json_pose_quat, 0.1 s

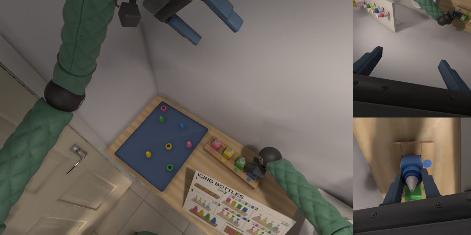R 687 -569 106, 0 0 -100, -95 31 0, 35. L 659 -281 913, 0 -75 -67, 42 61 -68, 110. Base. Camera 335 -315 1169, 46 17 -87, 25 -97 -6
{"right": {"position": [0.687, -0.569, 0.106], "rotation": [0.001, 0.588, -0.809, -0.002], "gripper": 0.035}, "left": {"position": [0.659, -0.281, 0.913], "rotation": [0.089, 0.195, 0.892, -0.399], "gripper": 0.110}, "base": [0.000, 0.000, 0.000]}

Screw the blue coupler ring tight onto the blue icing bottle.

{"right": {"position": [0.686, -0.568, 0.106], "rotation": [0.000, 0.588, -0.809, -0.002], "gripper": 0.046}, "left": {"position": [0.659, -0.282, 0.913]}}
